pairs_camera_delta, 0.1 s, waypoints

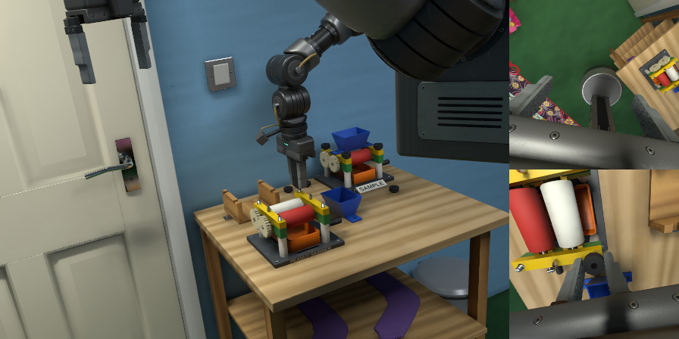R 113 31 1277, 12 93 34, -46 -25 85, 28. L -216 -160 784, 12 93 34, 52 -35 78, 110. Base. Camera 611, -12 -93 -34

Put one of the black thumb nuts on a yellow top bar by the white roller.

R: position x=+1 y=+7 z=+3 rotation rx=+0.0 ry=+0.1 rz=+0.3 grip=-9 | L: position x=-1 y=+0 z=+0 | base forward=+0 left=+0 turn_left=+0.0
